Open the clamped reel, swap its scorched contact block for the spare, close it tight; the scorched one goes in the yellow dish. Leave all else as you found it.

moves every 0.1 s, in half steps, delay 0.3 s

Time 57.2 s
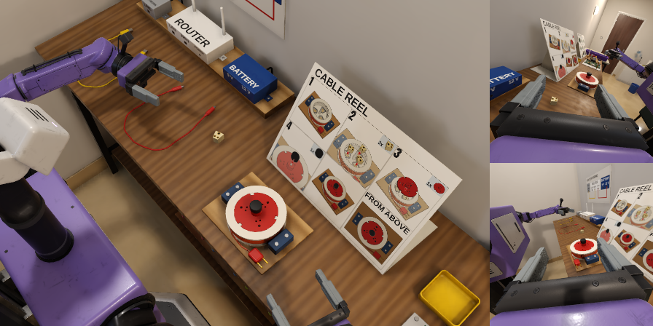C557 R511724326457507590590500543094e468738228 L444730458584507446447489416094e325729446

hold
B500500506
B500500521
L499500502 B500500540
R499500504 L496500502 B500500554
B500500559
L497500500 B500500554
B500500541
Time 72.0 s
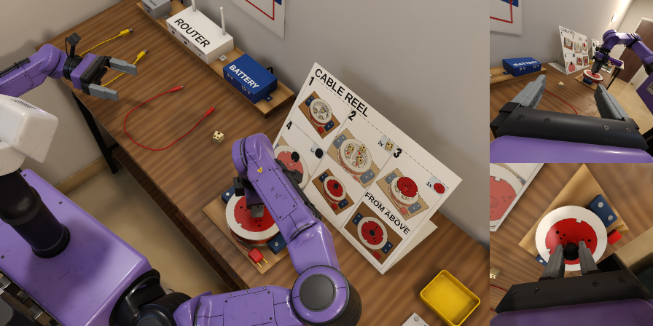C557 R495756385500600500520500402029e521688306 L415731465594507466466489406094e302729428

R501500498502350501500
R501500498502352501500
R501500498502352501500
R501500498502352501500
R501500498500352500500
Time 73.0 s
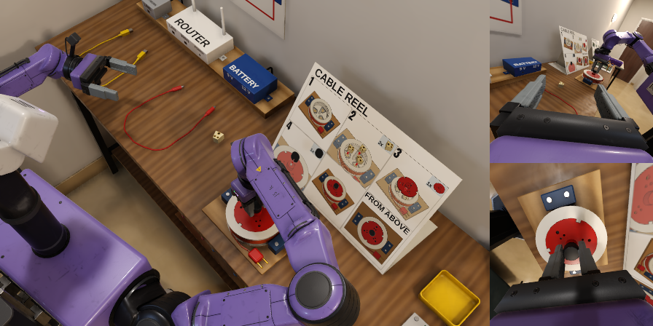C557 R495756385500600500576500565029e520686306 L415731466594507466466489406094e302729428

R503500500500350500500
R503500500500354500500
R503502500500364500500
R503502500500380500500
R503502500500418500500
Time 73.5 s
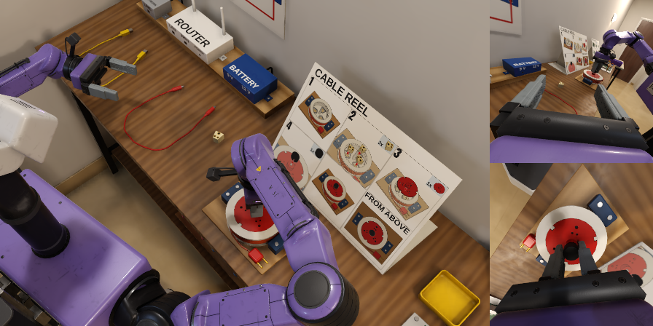C557 R495756385500600500481500598029e520685306 L415731465594507466466489406094e302729428

R503502500500456500500
hold
hold
hold
hold
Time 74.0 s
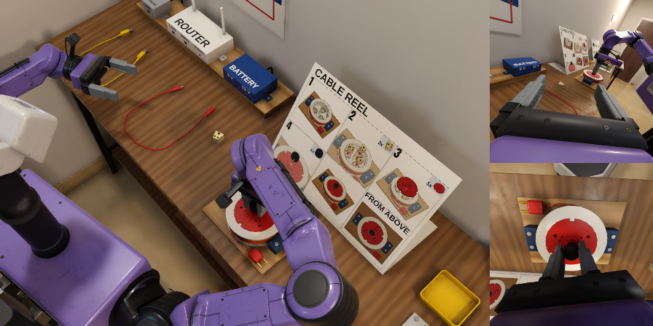C557 R495756385500600500420500560029e520684306 L415731465594507466466489406094e302729428

R503500500500504500510
R503500500500512500500
R502500501500542500500e504508498
R500498500500574500500
R500498500500608500500
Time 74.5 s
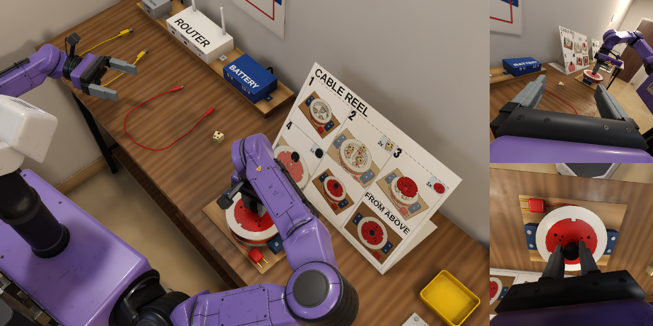C557 R495756385500600500419500558040e519684306 L415731465594507466466489406094e302729428

R500500500500630500500
R500500500500642500500
R500500500500646500500
R500500500500648500500
R500500500500648500500
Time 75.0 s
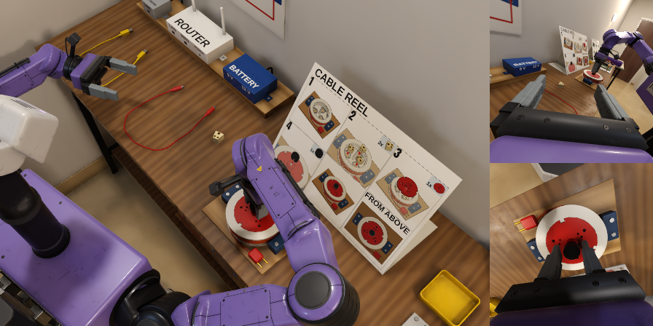C557 R495756385500600500459500591039e520685306 L415731466594507466466489406094e302729428

R500500500500648500500
R500500500500648500500
R500500500500648500500
R500500500500648500500
R498500499500648500500
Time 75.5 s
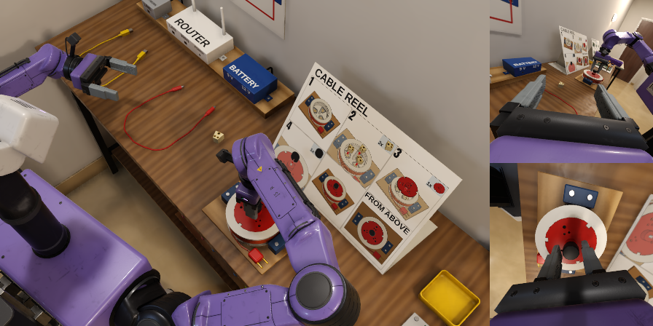C557 R495756385500600500565500576039e520686306 L415731465594507466466489406094e302729428

R498500499500648500500
R500500500500648500500
R500500500500648500500
R500500500500648500500
R500500500500648500500
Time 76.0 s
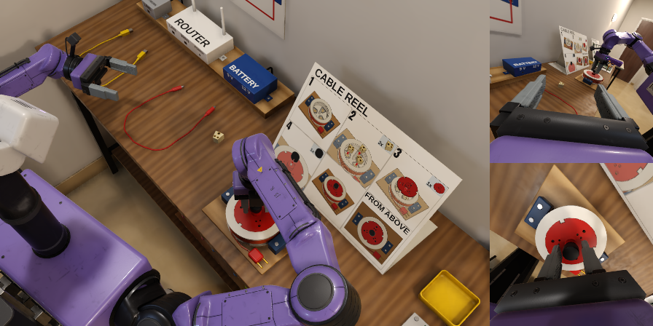C557 R495756385500600500598500482039e521687306 L415731465594507466466489406094e302729428

R500500500500648500500
R500500500500648500500
R500500500500648500500
R500500500499650502500
R500500500499650502500e506512502
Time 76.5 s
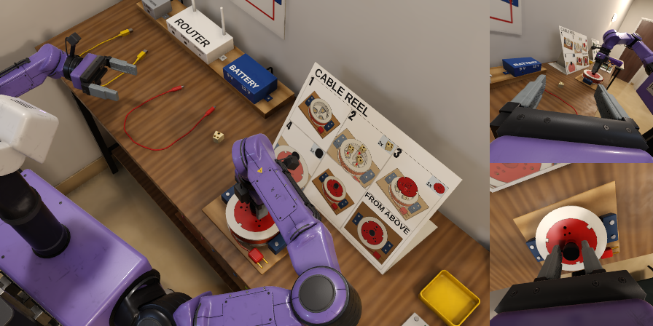C557 R495756385500600501544501410039e521688306 L415731465594507466466489406094e302729428

R501500498499646502500
R501500498498634499500
R500500500500616500500
R500500500500580500500
R500500500500544500461
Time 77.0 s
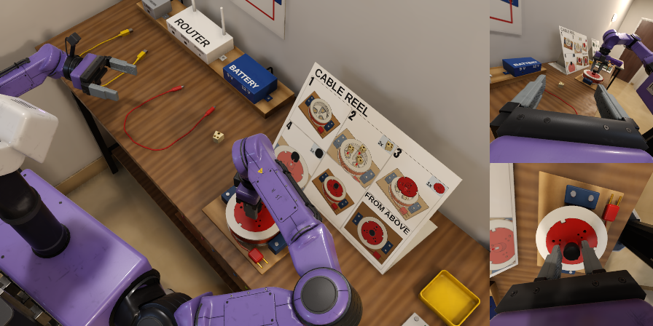C557 R495756385500600500444500417039e522690306 L415730465594507466466489406094e302729428

R500500500500516500500
R500500500500494500500
R500500500500462500500
R500500500500426500500
R502498501500392500500
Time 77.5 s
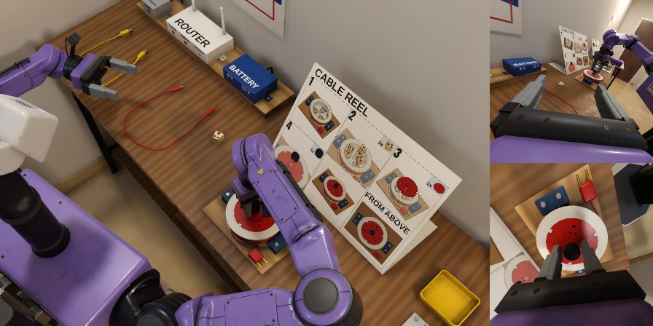C557 R495756385500600500409500458039e522691306 L415731466594507466466489406094e302729428

R502500501500370500500
R502500501500358500500
R502500501501354498500
R500500500500352500500
R500500500502352501500
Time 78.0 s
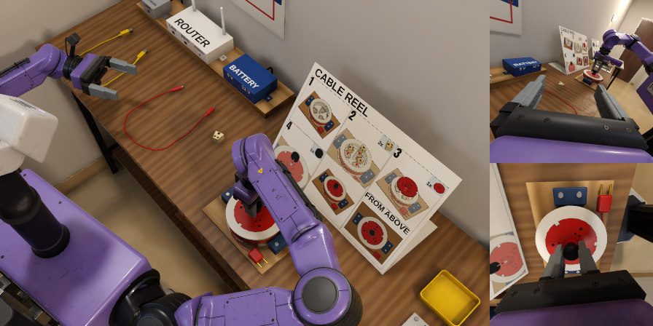C557 R495756385500600500442500419029e522690306 L415731465594507466466489406094e302729428

R500500500502352501500
R501500498502352501500
R501500498502352501500
R501500498502352501500
R501500498502352501500
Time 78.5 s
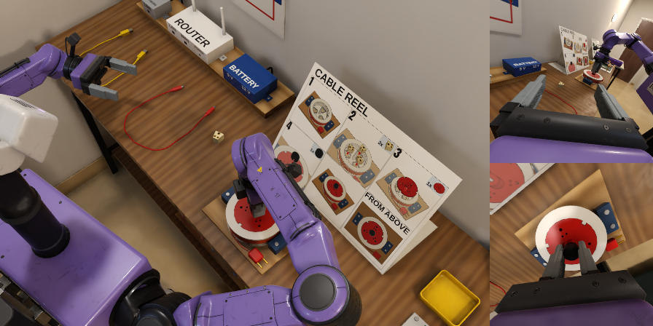C557 R495756385500600500540500408029e521688306 L415731466594507466466489406094e302728428

R501500498502352501500
R501500498502350501500
R501500498502350501500
R501500498500352500500
R501500498500352500500
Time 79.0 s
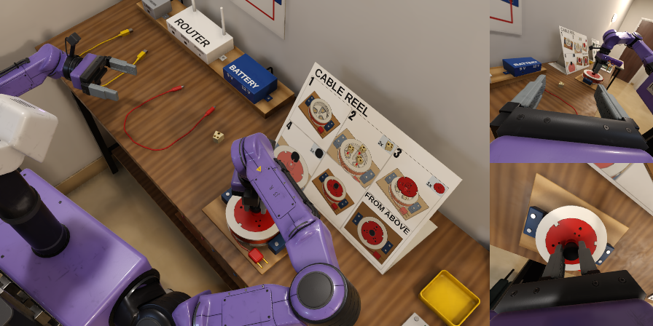C557 R495756385500600500599500488029e521687306 L415731466594507466466489406094e302728428

R503500500500352500500
R503500500500352500500
R503500500500352500500
R503500500500352500500
R503500500500352500500
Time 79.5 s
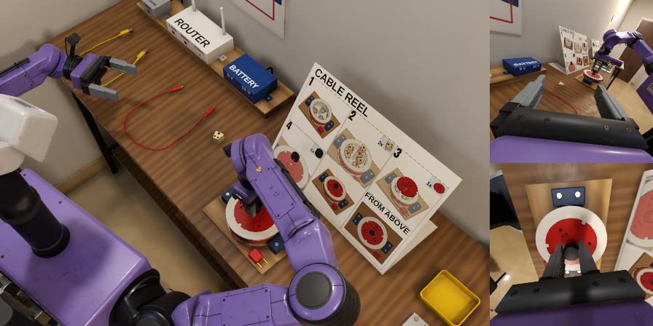C557 R495756385500600500560500580029e520686306 L415731466594507466466489406094e302728428

R503500500500354500500
R503500500500362500500
R503500500500380500500
R503500500500418500500
R503500500500456500500
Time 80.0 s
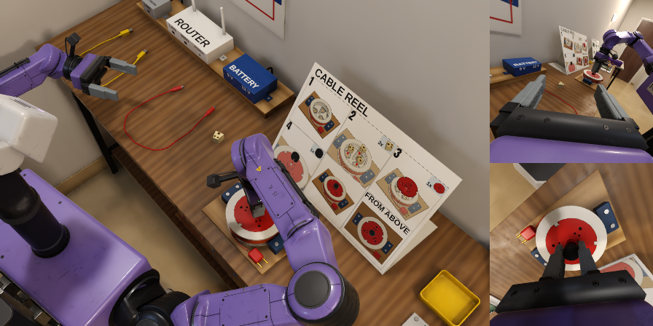C557 R495756385500600500462500592029e520685306 L415731465594507466466489406094e302728428

hold
hold
hold
hold
R503500500500504500511
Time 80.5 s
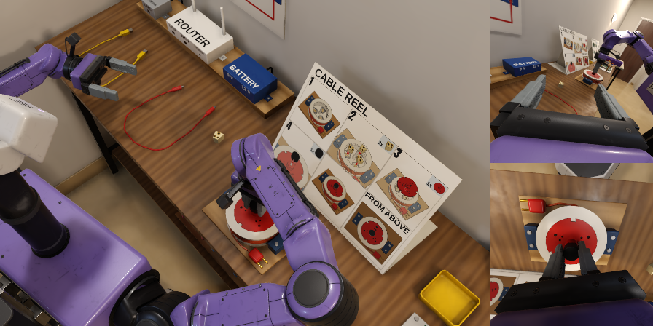C557 R495756385500600500419500558029e520684306 L415731465594507466466489406094e302728428

R503500500500514500500
R500500500500542500500
R500498500500574500500
R500498500500608500500
R500500500500630500500
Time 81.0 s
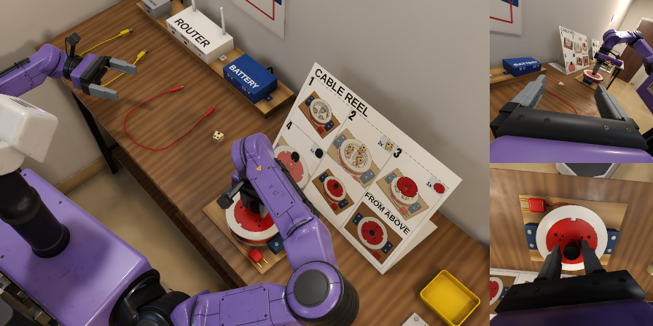C557 R495756385500600500420500559040e520684306 L415731466594507466466489406094e302728428

R500500500500642500500e504510498
R500500500500646500500
R500500500500648500500
R500500500500648500500
R500500500500648500500
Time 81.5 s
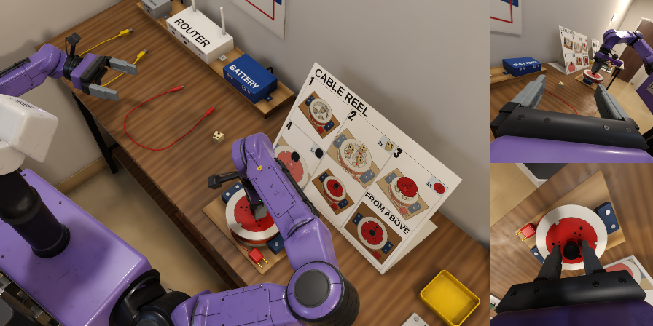C557 R495756385500600500478500598040e520685306 L415731466594507466466489406094e302729428

R500500500500648500500
R500500500500648500500
R500500500500648500500
R500500500500648500500
R498500499500648500500
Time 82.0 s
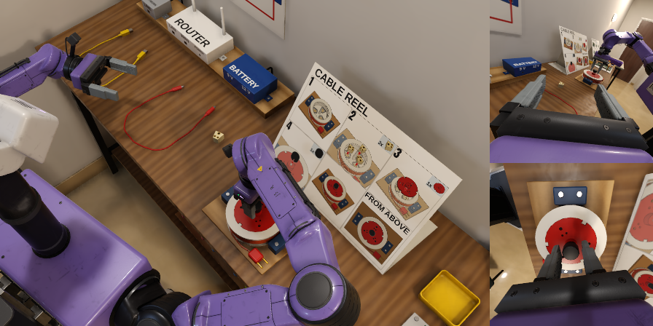C557 R495756385500600500573500569040e520686306 L415731465594507466466489406094e302729428

R498500499498648499500
R500500500498648499500
R500500500498648499500
R500500500500648500500
R500500500500648500500
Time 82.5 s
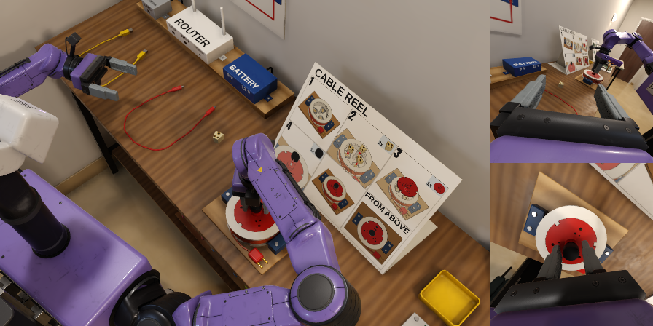C557 R495756385500600500596500472040e521687306 L415731465594507466466489406094e302729428

R500500500500648500500
R500500500500648500500
R500500500500648500500e506512500
R500500500500648500500
R501500498500646500500
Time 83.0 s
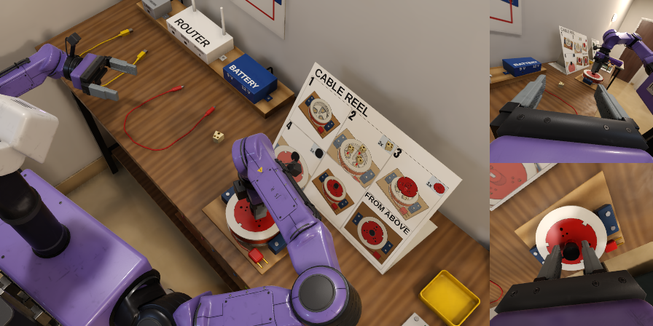C557 R495756385500600500524500403040e521688306 L415731465594507466466489406094e302729428

R500500500500636500500
R500500500500618500500
R500500500499580502500
R500500500500544500461
R500500500500514500500
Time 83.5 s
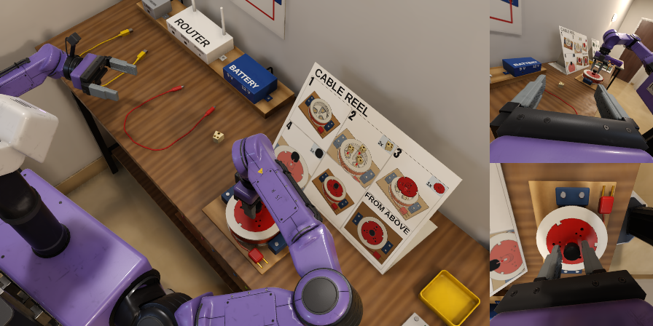C557 R495756385500600501430500429040e522690306 L415731465594507466466489406094e302729428

R500500500500494500500
R503500500500462500500
R503500500500428500500
R503500500500392500500
R503500500500370500500
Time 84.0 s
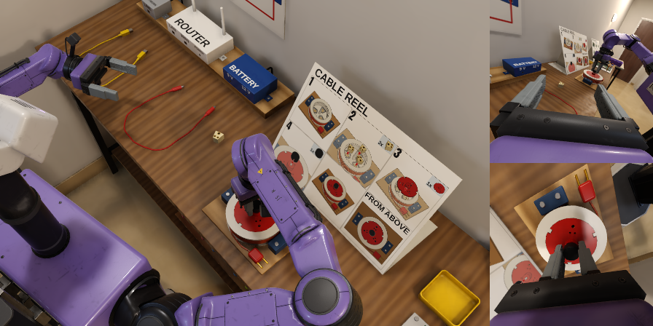C557 R495756385500600500410500457029e522690306 L415731465594507466466489406094e302729428

R502500501500356500500
R502500501500352500500
R500500500500350500500
R501500498500350500500
R501500498500350500500
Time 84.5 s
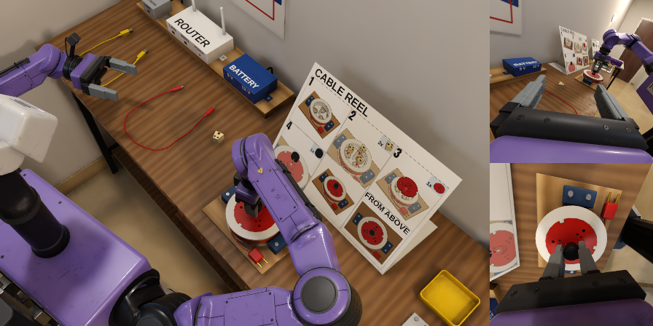C557 R495756385500600500458500409029e522689306 L415731465594507466466489406094e302729428

R501500498500352500500
R501500498500352500500
R501500498500352500500
R501500498500352500500
R501500498502352501500
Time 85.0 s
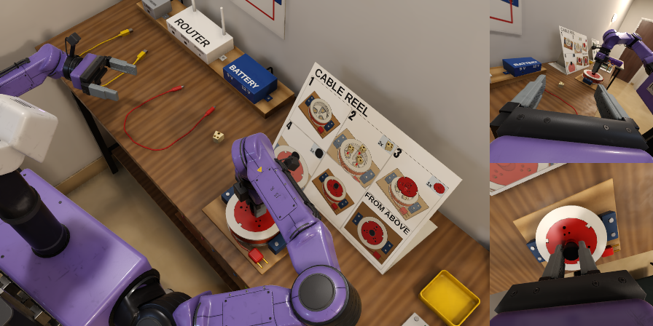C557 R495756385500600500558500419029e521688306 L415731466594507466466489406094e302729428

R501500498502352501500
R501500498502352501500
R501500498500352500500
R503500500500352500500
R503500500500350500500
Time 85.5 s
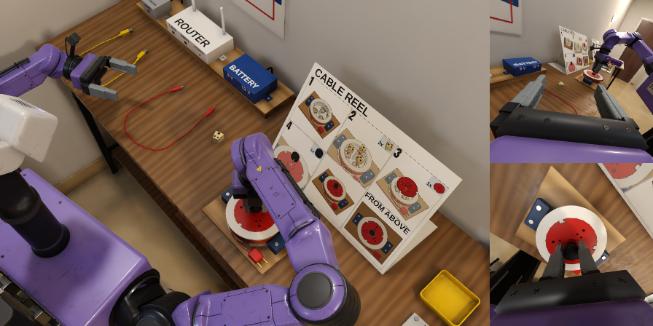C557 R495756385500600500600500509029e521686306 L415731466594507466466489406094e302729428

R503500500500350500500
R503500500500350500500
R503500500500352500500
R503500500500352500500
R503500500500354500500
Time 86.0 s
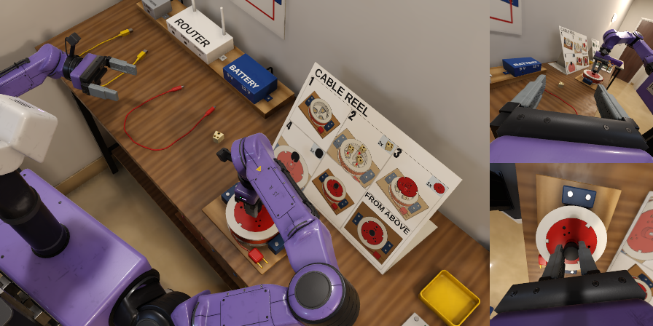C557 R495756385500600500542500591029e520685306 L415731466594507466466489406094e302729428

R503500500500364500500
R503500500500380500500
R503500500500418500500
hold
hold
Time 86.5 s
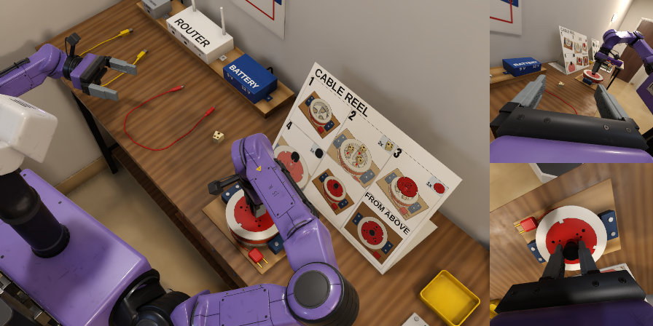C557 R495756385500600500445500583029e520685306 L415731465594507466466489406094e302729428

hold
hold
hold
R503500500500504500510
R503500500500512500500
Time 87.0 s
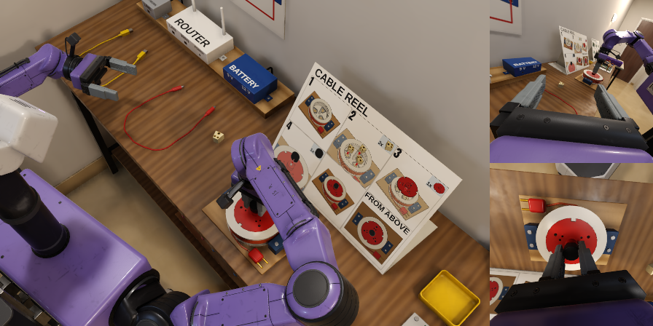C557 R495756385500600500419500558029e520684306 L415731465594507466466489406094e302729428

R503500500500542500500
R500498500500574500500
R497498500500608500500
R498500499500630500500
R500500500500642500500
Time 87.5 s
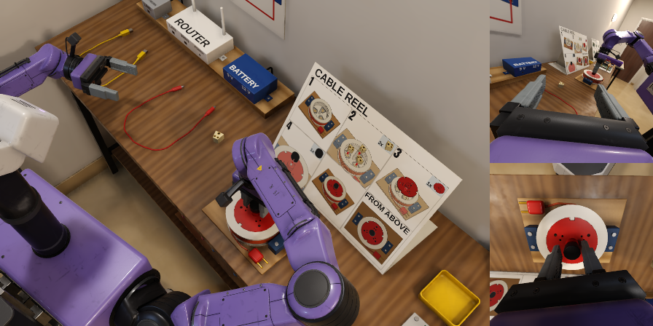C557 R495756385500600500426500567039e520684306 L415731465594507466466489406094e302729428

R500500500500646500500e504510498
R500500500500648500500
R500500500500648500500
R500500500500648500500
R500500500500648500500
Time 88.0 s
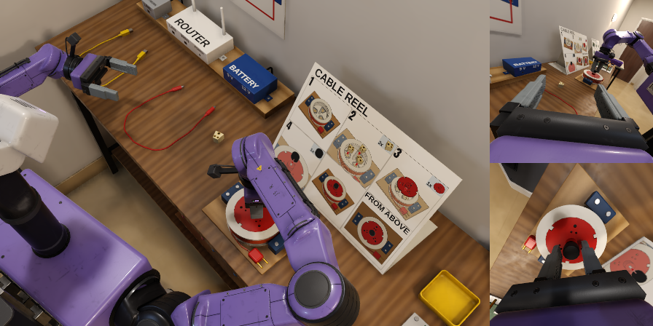C557 R495756385500600500509500600039e520685306 L415731465594507466466489406094e302729428

R500500500500648500500
R500500500500648500500
R500500500500648500500
R500500500500648500500
R500500500500648500500
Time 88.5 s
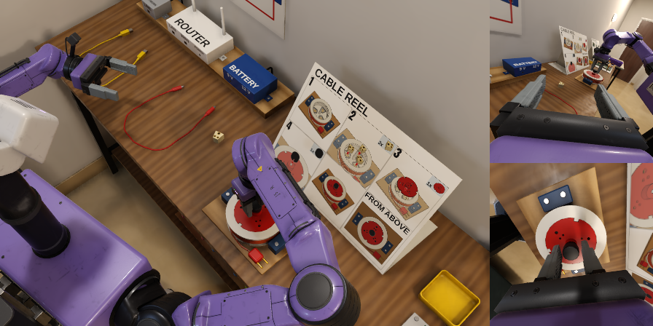C557 R495756385500600500590500543039e520686306 L415731465594507466466489406094e302729428

R500500500500648500500
R500500500498648499500
R500500500498648499500
R500500500500648500500
R500500500500648500500
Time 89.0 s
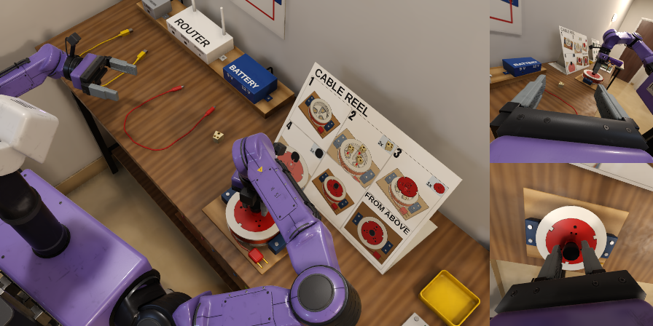C557 R495756385500600500583501444039e521687306 L415731465594507466466489406094e302729428

R501500498500648500500
R501500498500648500500
R500500500500648500500
R498500499500646500500e504512501
R498500499500636500500
